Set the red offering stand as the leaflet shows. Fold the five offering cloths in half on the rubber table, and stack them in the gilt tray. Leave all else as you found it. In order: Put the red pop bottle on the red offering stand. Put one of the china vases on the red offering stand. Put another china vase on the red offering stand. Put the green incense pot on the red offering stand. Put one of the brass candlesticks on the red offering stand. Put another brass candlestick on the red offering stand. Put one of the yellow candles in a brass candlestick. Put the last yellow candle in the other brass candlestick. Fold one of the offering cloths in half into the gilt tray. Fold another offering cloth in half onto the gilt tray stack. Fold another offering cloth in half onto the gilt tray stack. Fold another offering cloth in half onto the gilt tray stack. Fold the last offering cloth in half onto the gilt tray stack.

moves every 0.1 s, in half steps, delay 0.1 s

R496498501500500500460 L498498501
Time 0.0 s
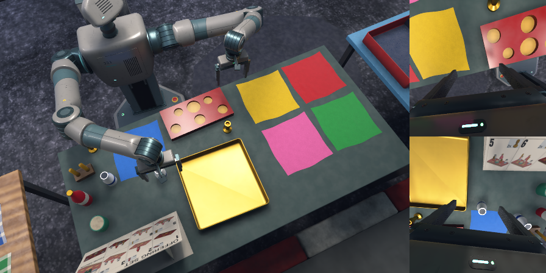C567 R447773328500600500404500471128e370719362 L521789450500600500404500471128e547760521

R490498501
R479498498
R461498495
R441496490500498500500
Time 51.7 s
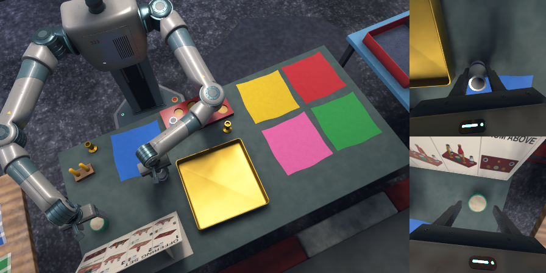C567 R372800284501600500409501459094e316719348 L436812338500600500408500460049e497741398

L501486504
L501472504
L501446502
L501426504
L507404508e510448497
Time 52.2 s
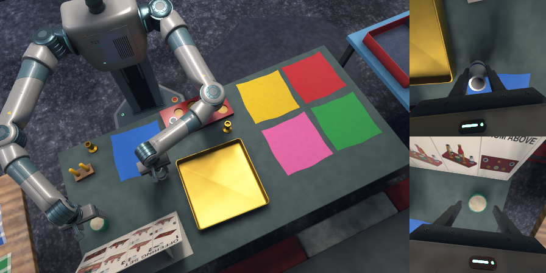C567 R372800284501600500409501459094e316719348 L436807338500600500408500460049e497740398

L517396516e517440501
L542404530
L567426543
L587456556
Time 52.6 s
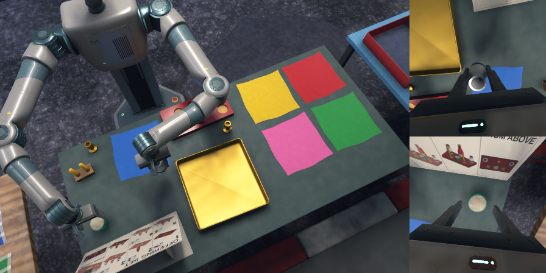C567 R372800284501600500409501459094e315718348 L440791341501600500408500460049e501730399

L596478564
L601492567
L601498567500500500500e582502576
L601498567e580500581
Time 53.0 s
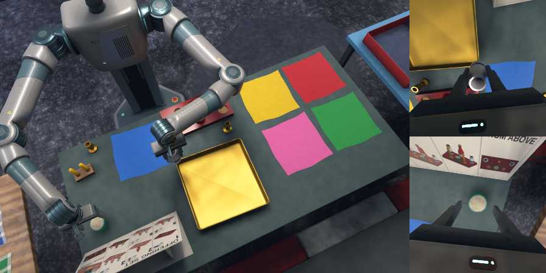C567 R372800284501600500409501459094e316718348 L457787352500600500408500460049e515728410

L601498567e577500586
L601498567e571496586
L601498567
L601498567
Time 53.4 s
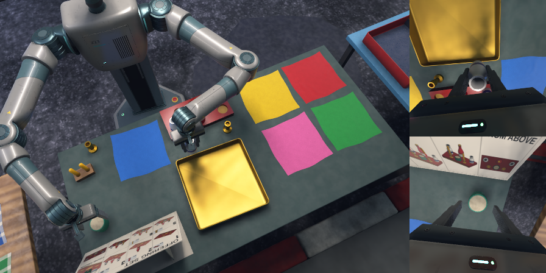C567 R372800284501600500409501459094e316718348 L475787363500600499408500460049e530728425

L601498567
L601498567
L601498567
L599496567
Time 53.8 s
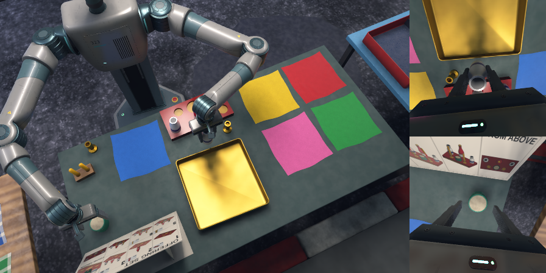C567 R372799284501600500409501459094e316719348 L493787374500600499408500460049e540727442

L593498571
L580498583
L563498596
L537498608e525486609
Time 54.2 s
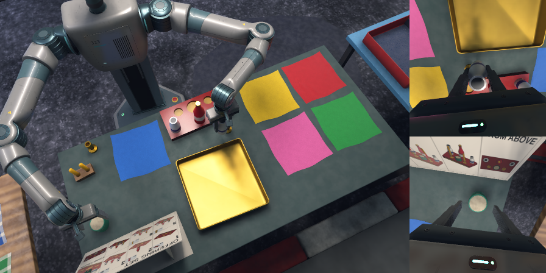C567 R372800284501600500409501459094e316719348 L509787387500600499408500460049e547727460

L512496615
L493498619
L484504617
L481526607
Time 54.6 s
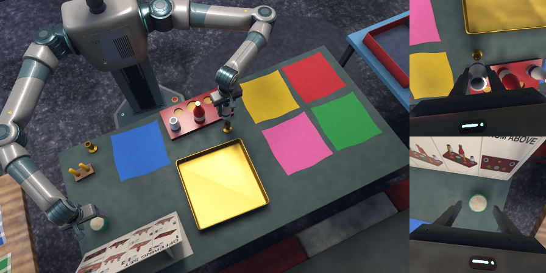C567 R372799284501600500409501459094e316719348 L512787404501600499408500460049e551725480

L484548594
L486566567
L492572538
L494562516501500502500
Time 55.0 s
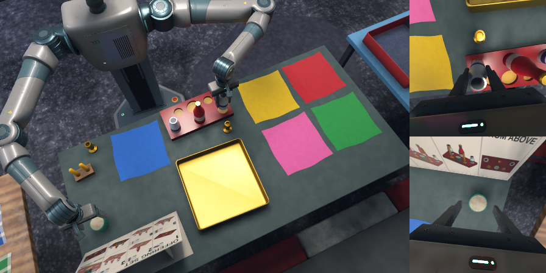C567 R372799284501600500409500459094e316719348 L509796422500600499408500460049e552726495

L497546505
L497524503
hold
hold
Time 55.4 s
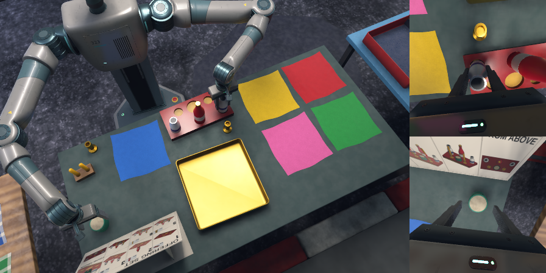C567 R372800284501600500409500459094e316719348 L509804423500600500408500460049e552728496

L498496501
hold
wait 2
L496496499
hold
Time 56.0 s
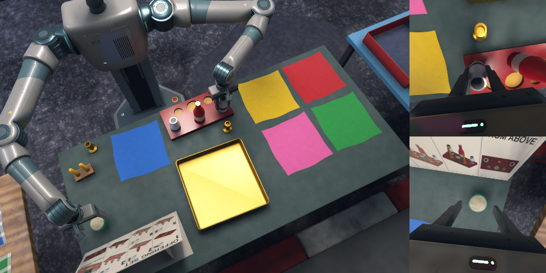C567 R372799284501600500409500459094e316719348 L509804423500600500409500460049e551728496

hold
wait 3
L501498502
L501500502
L501502502
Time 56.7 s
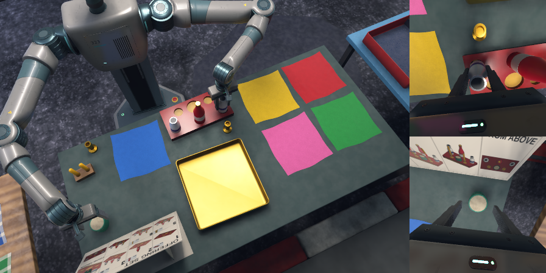C567 R372799284501600500409500459094e316719348 L509804422500600500408500460049e552728496

L499504502
L498506501
L498506501
L498504501
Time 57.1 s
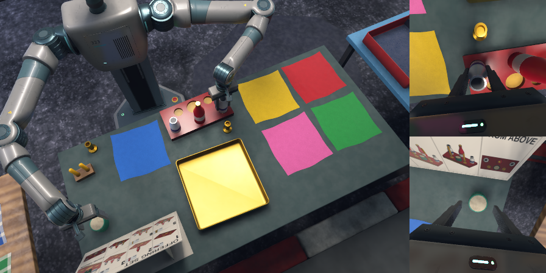C567 R372799284501600500409500459094e316719348 L509806422500600500409500460049e551728496

L498504501
L499504502
L499504502
L499504502
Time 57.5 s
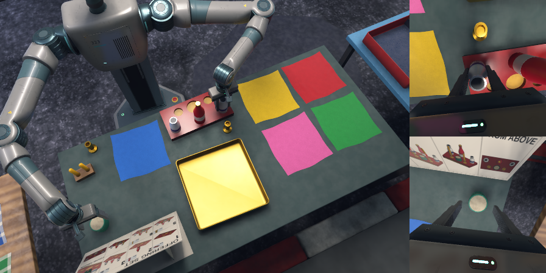C567 R372799284501600500409500459094e316719348 L509807422500600500409499460049e551729496

L498504501
L496506501
L496506501
L496504501
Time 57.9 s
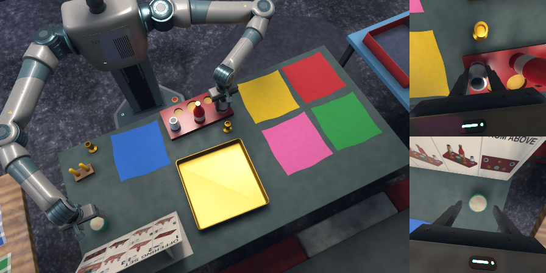C567 R372799284501600500409500459094e316719348 L509808422500600500409500460049e551729496

L498496501
hold
hold
hold
hold
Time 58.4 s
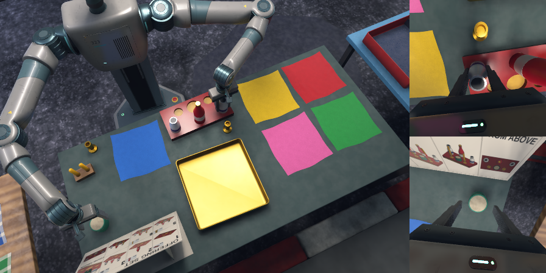C567 R372800284501600500409500459094e316719348 L509808422500600500409500460049e551729496

hold
L497498503500500500527
hold
hold
hold
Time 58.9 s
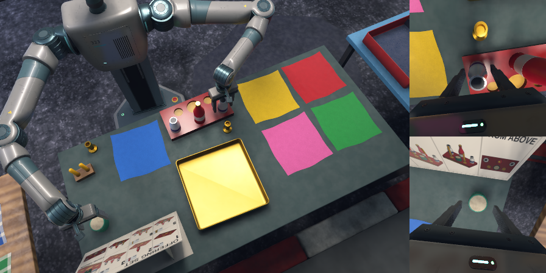C567 R372799284501600500409500459094e316719348 L509808422500600500408499460076e551729496

L498498501
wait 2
R499502502 L498490501
R499506502 L498480501
R498514501 L499466502
R498520501 L499454502
R498528501 L499440502
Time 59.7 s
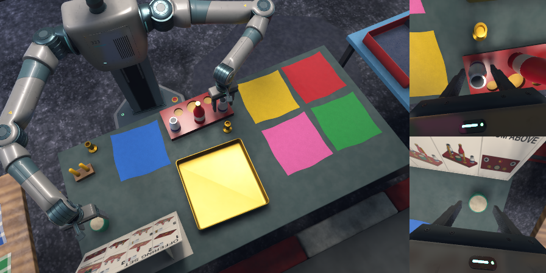C567 R372801284501600500409500459094e316720348 L509805422500600500408499460076e551728496

R498534501 L498430501
R498536501 L496422501
R498536501 L496422501
R498532501 L496430501
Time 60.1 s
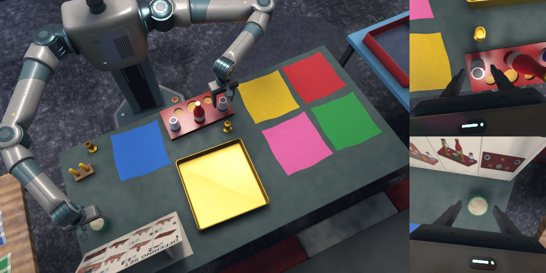C567 R372806284501600500409500459094e317723348 L509794422500600499409499460076e552726497

R498528501 L497440503
R498520501 L499454502
R498514501 L498466501
L498480501
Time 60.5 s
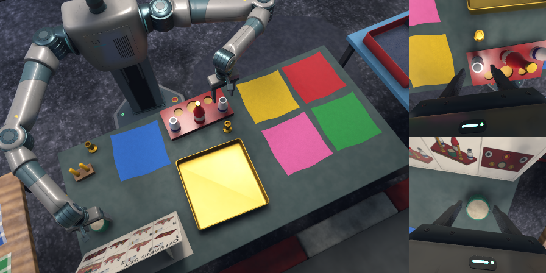C567 R372812284501600500409501459094e318726348 L509783423500600499408499460076e552723496

R499502502
hold
hold
R496498501
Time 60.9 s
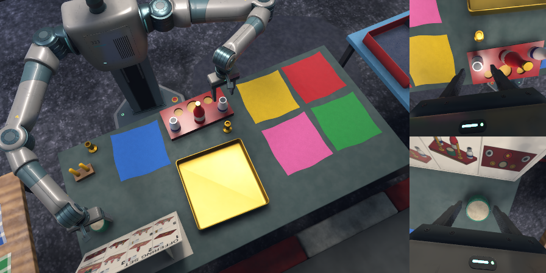C567 R372813284501600500409500459094e318727348 L509781422500600500408499460076e552723496

hold
hold
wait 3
R496498501500500500494
hold
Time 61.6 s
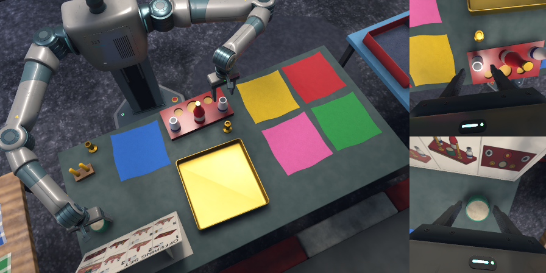C567 R372813284501600500409500459094e318727348 L509781422500600500408500460076e552723496

R496498501500500500494
R499498502
R499498502500500500494
hold
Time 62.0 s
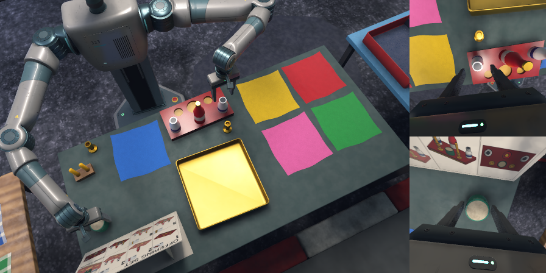C567 R372813284501600500409500459082e318727348 L509781422500600500408500460076e552723496

R499498502500500500494
hold
R499498502500500500494
hold
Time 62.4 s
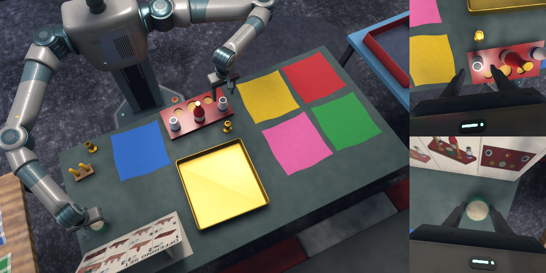C567 R372813284500600500409500459070e318727348 L509781422500600500408499460076e552723496

R498498501499500498494
hold
hold
hold
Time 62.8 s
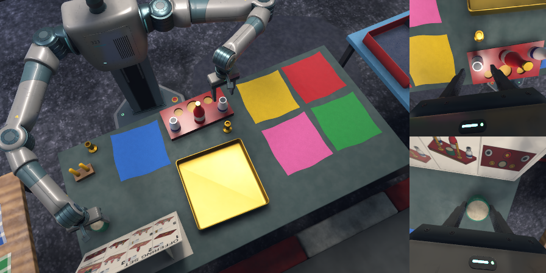C567 R372813284501600500409501459067e318727348 L509781422500600500408499460076e552723496

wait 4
R499486502
R499472502
R497448503500502500500
R498428509500504500500
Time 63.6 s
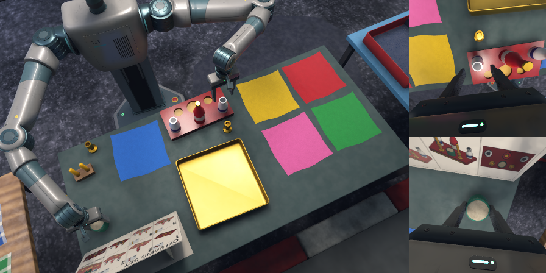C567 R372811284501600500409501459067e317726348 L509781422500600500408500460076e552723496

R503414530501506502500
R506416557500506500500
R508438585500506500500
R509464604500506500500e445468512
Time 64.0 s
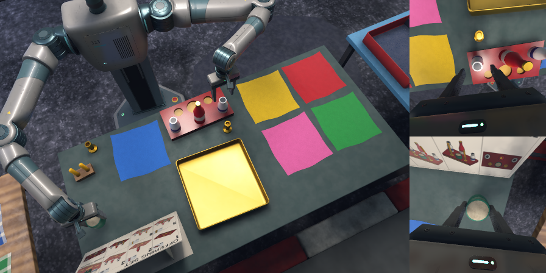C567 R373799288500600499407500462067e313718349 L509781422500600500408499460076e552723496

R512484615502506501500e455478511
R514492619502506501500e460480512
R514494621502506499500e465486510
R514494619502506499500e473490508
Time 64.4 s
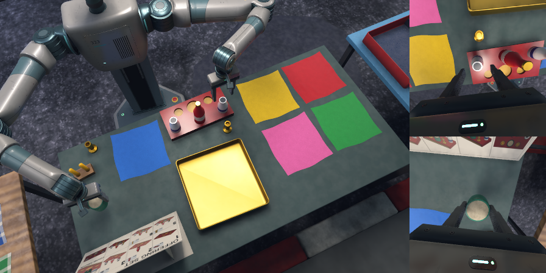C567 R375794303500600499406500465067e303713351 L509781422500600500409499460076e552723496

R513496609502506499500e479494506
R511496595502506499500e488496503
R508498571e494496502
R504498551e496498501
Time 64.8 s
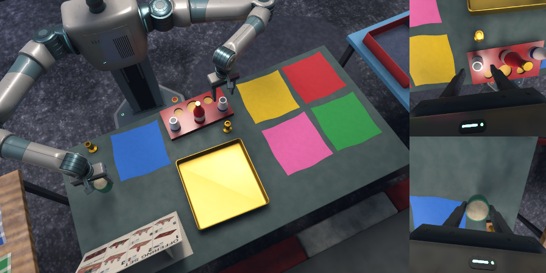C567 R378794325500600499405499469067e298711353 L509781422500600500408500460076e552723496

R500498529502502499500e500500500
Re502502499
hold
R499496502
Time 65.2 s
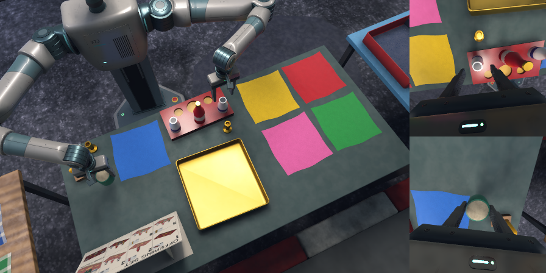C567 R378794331500600499404500470067e297710353 L509781422500600500408500460076e552723496

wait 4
R501498502
hold
hold
hold
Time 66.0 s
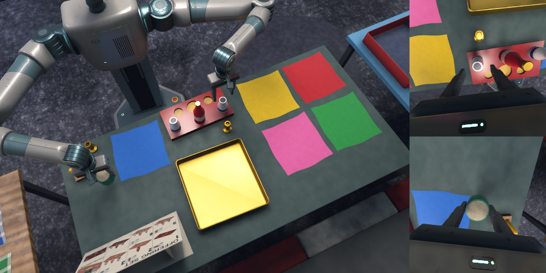C567 R379794331500600500404500470067e298710353 L509781422500600500408500460076e552723496

hold
B497503503
B488511510
B476522520
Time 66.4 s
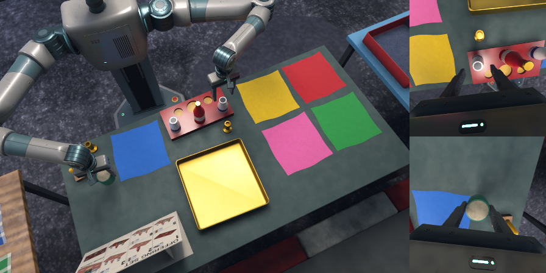C567 R379794331500600500405500470067e298710353 L509781423500600500409500459076e552723497

B465530528
B461534531
B463532530
B471526524
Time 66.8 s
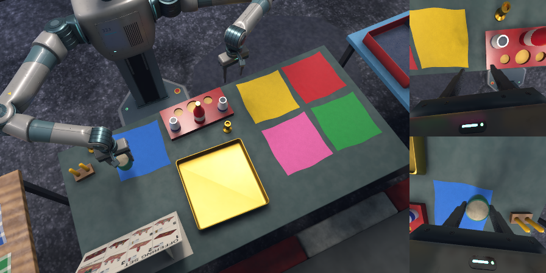C567 R397794348500600500407500463067e315710363 L521781448500600500412500453076e557722525

B483515514
R491504490502500499500
hold
hold
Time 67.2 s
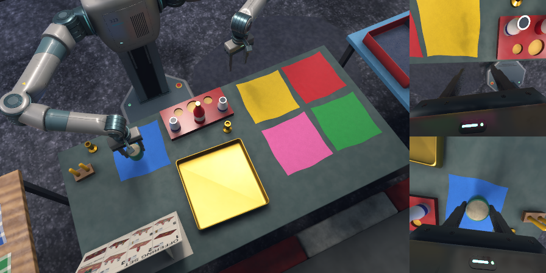C567 R409793359500600499409499459067e325711370 L527781465499600499414499449076e561723542

hold
hold
hold
hold
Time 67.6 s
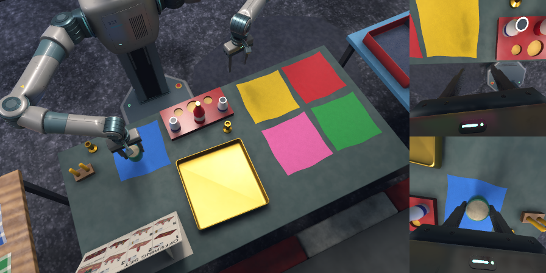C567 R408793358500600500409500459067e325710370 L527781464500600500414499449076e560723542

hold
hold
hold
R499496502
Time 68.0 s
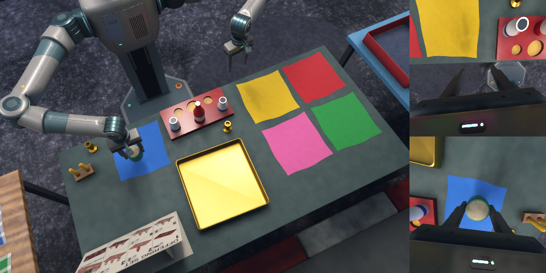C567 R408794358500600500409500459067e325710370 L527781464500600500414500449076e560723542

hold
R499496502
R498498513
R500498527
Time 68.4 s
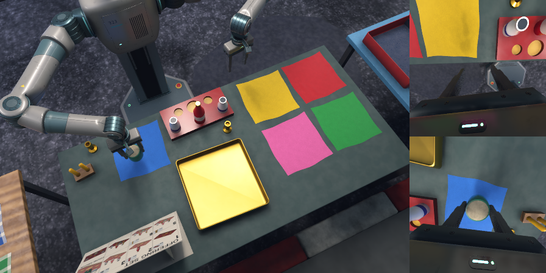C567 R408794358500600500409500459067e325710370 L527781464500600500414500449076e560723542

R502498549
R504496570
R505496590
R507498604
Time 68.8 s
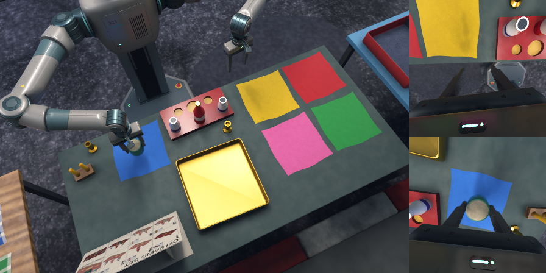C567 R409794365500600499409500459067e325710370 L527781464500600500414500449076e560723542

R508498614e526494497
R511500618e532494495
R517498616e548494494
R528500611e567500493
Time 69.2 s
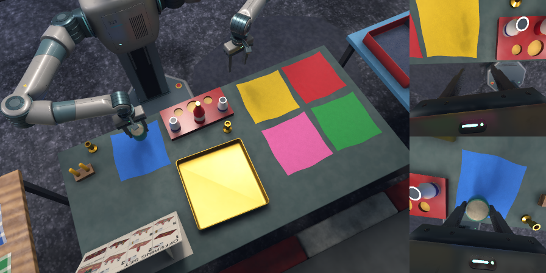C567 R411794386500600499409499459067e329709369 L527781464500600500414500449076e560723542

R548498601e585498492
R569500586e605500495
R587498571e616502500
R598498559e623504506
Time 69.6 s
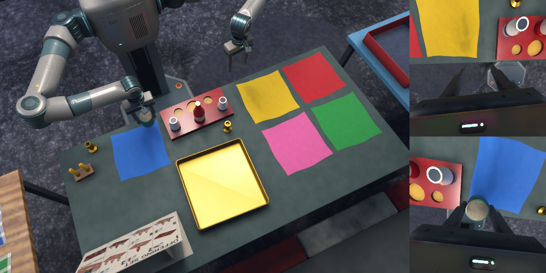C567 R418794401500600499409499459067e343709368 L527781464500600500414500449076e560723542

R602498552e622504512
R604498549e618502518
R604498549e615506523
R604498549e612508528
